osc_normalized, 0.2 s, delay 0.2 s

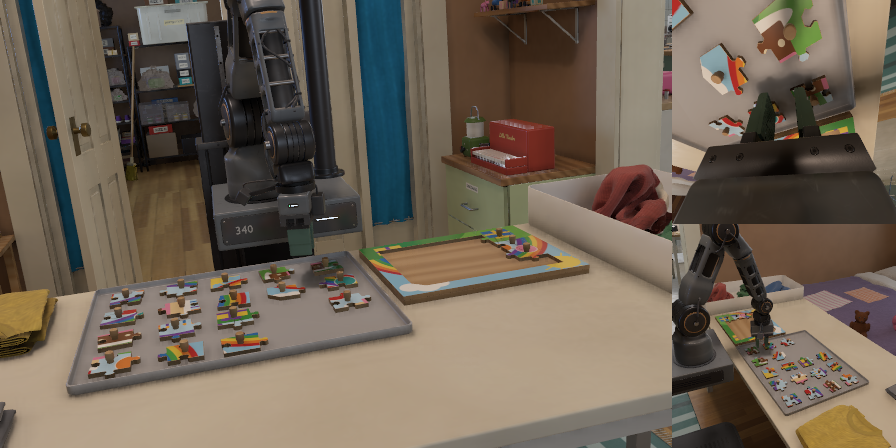R 368 45 67, -1 0 -100, -96 26 1, 27. Base. Camera 1554 -85 424, -95 16 -26, 19 98 -9

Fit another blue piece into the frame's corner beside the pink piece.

[-0.045, -0.272, -0.005, 0.010, 0.000, -0.268, 0.43, 0.000, 0.000, 0.000]
